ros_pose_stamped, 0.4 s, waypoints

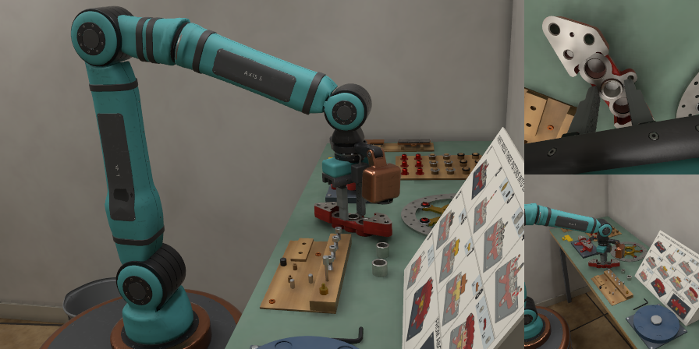R 567 -99 41, 0 0 -100, 84 54 0, 33. Camera 550 -1178 505, -15 94 -32, 99 12 -9
pose: {position: {x: 0.5673, y: -0.0994, z: 0.0411}, orientation: {x: 0.477, y: 0.879, z: 0.000, w: 0.001}}
gripper: {position: 0.0327}

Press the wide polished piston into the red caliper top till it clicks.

pose: {position: {x: 0.5681, y: -0.0995, z: 0.0450}, orientation: {x: 0.477, y: 0.879, z: 0.000, w: 0.001}}
gripper: {position: 0.0117}
